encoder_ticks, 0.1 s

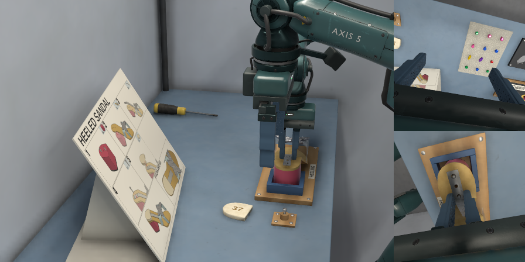R joints 93 15 -96 107 -89 84 0, 362 8 86, 0 0 -100, 100 4 0, 16. L joints 2 113 16 100 117 -103 16, 349 450 307, 0 0 -100, 0 100 0, 110. Torso joints 378. Base. Camera 252 1291 683, 23 -89 -39, -97 -24 -2
3101,2219,955,3271,1032,3007,2050,16,2074,3335,2230,3186,3375,880,2229,110,378,0,0,2048

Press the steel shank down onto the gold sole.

3099,2218,953,3271,1029,3005,2050,0,2074,3335,2230,3186,3375,881,2229,110,378,0,0,2048
